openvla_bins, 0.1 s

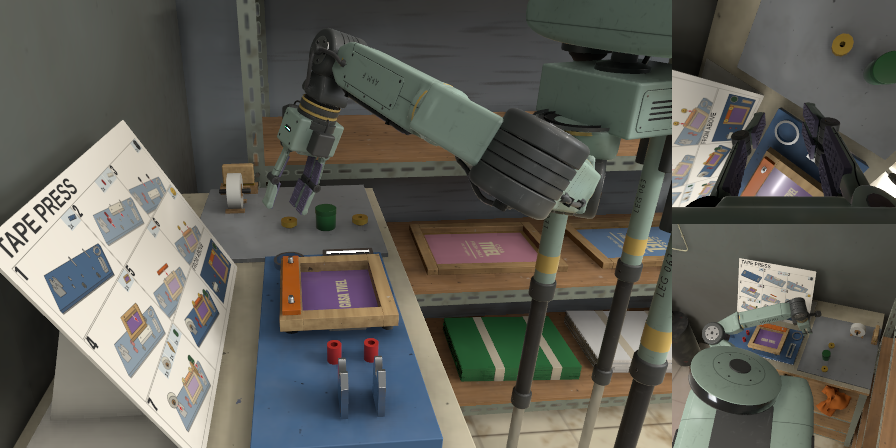R -84 -43 905, -36 85 39, 79 5 62, 48. Base. Camera 1311, 0 -91 -42

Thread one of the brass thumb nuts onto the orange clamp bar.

127 122 143 132 123 117 101 128 128 128
